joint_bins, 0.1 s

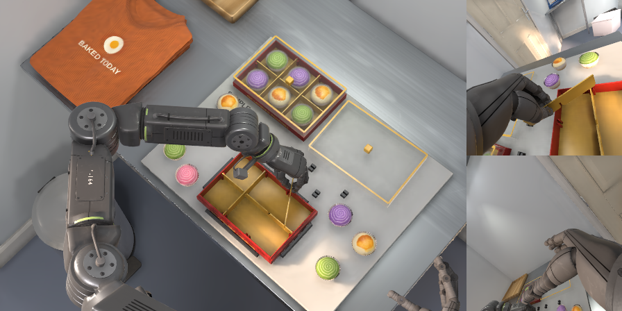R joints 28 29 -5 119 77 -53 67, 518 -109 1135, 2 100 -3, 100 -2 5, 81, tips 13 -10 103, 18 89 104, 3 90 105, -11 90 102, -24 88 86. L joints 67 67 -78 104 99 -44 -15, 508 223 886, -6 -18 -98, -71 70 -8, 0, tips 13 -34 104, 20 -45 105, 5 -45 106, -8 -35 49, -18 -35 44. Torso joints 681. Camera 155 -202 2333, 18 35 -92, 82 -57 -5

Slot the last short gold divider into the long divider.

128 128 128 128 128 128 128 255 128 128 128 128 128 128 128 128 128 128 128 128 128 128 128 127 127 129 126 138 120 110 0 128 128 128 128 128 128 128 128 128 128 128 128 128 128 128 128
